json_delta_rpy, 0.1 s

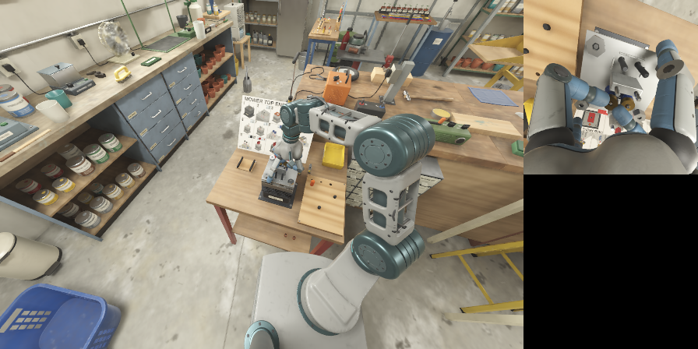R 500 151 172, 0 0 -100, 61 79 0, 13, tips 0 -15 126, 98 0 156, 0 16 126, -97 0 156. Base. Camera 13 175 748, 60 10 -80, 16 -99 0

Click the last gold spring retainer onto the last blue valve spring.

{"arm": {"position": {"x": 0.0, "y": 0.1, "z": 2.7}, "grip": 0.06, "index": {"index_x": 2.0, "index_y": 0.0, "index_z": -1.0}, "ring": {"ring_x": -2.1, "ring_y": 0.0, "ring_z": -1.0}}}
